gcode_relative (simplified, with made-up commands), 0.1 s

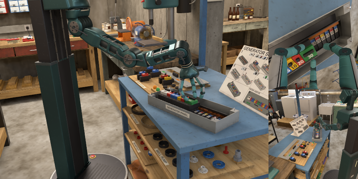R 698 -34 93, 25 -23 -94, 1 -97 24, 61, tips 0 -37 152, 37 21 153, -32 18 153. Base. Camera 887 -1247 576, -36 87 -34, 93 36 -6

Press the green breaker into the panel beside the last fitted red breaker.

G91 G1 X-10.9 Y16.5 Z11.6 A-0.1 B-0.5 C-0.5 S61.1
